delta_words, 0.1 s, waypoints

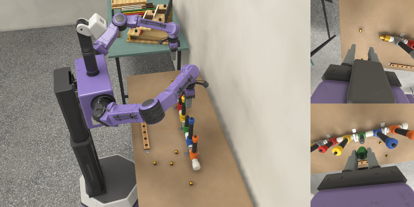R 135 1080 1129, -1 100 -1, 13 -1 -99, 30. L 76 1117 1632, 0 100 -1, 14 -1 -99, 40. Base. Camera 2146, -3 69 72, 100 4 0

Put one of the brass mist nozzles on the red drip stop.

R right 1 down 39 tipaway 0 close 30 L left 1 down 63 away 14 tipaway 0 B500500500
